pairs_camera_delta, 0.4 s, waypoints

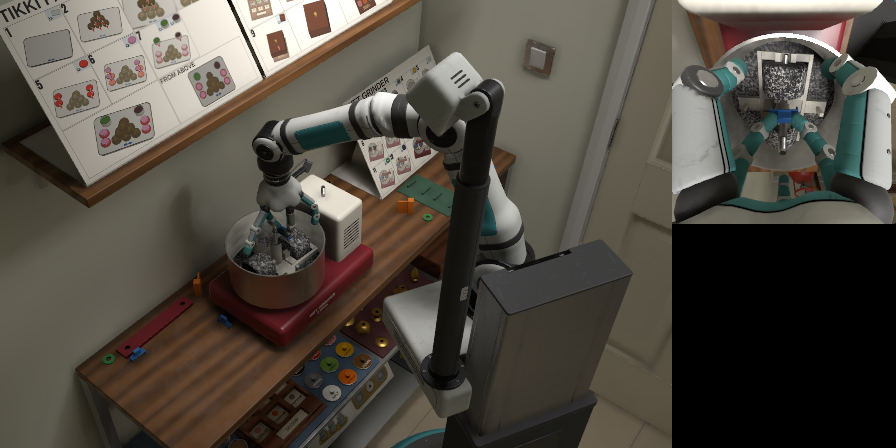R -123 5 1780, 4 71 70, -6 70 -71, 122, tips 0 -74 147, 70 -23 147, 10 11 149, -69 95 129, -14 -6 149. Base. Camera 2286, 0 -74 -68

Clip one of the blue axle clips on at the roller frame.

position x=-1 y=+23 z=+19 rotation rx=+0.0 ry=-0.1 rz=+0.2 grip=-14 thumb thumb_x=+0 thumb_y=+0 thumb_z=+0 index index_x=+0 index_y=+0 index_z=+0 middle middle_x=-8 middle_y=-7 middle_z=-5 ring ring_x=+0 ring_y=+0 ring_z=+0 little little_x=+9 little_y=+6 little_z=-5 | base forward=+0 left=+0 turn_left=+0.0
